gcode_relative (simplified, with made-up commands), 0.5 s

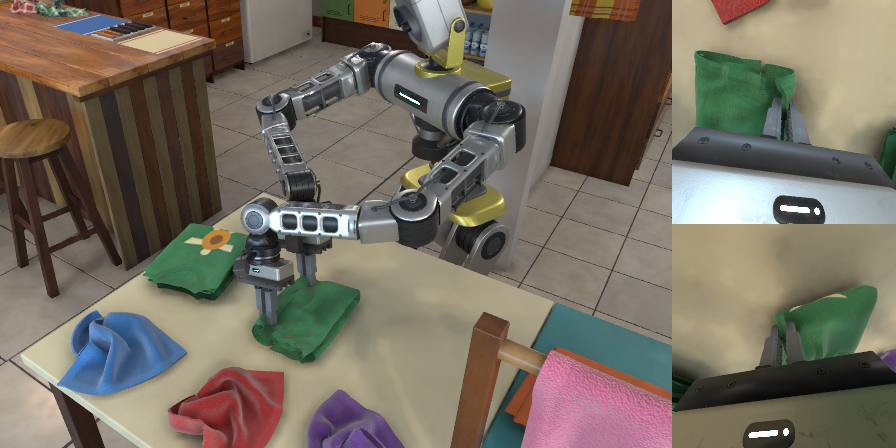R 443 109 861, 9 29 -95, -43 87 23, 7. L 569 169 861, 14 30 -94, 42 -88 -22, 9. Base. Camera 901 957 1659, -44 -70 -56, -85 52 1

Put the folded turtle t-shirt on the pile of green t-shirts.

T1 G91 G1 X-0.4 Y1.0 Z36.3 A-3.2 B-2.0 C0.1 S6.3
T2 G91 G1 X0.0 Y1.6 Z34.4 A-2.6 B-1.4 C0.3 S6.8
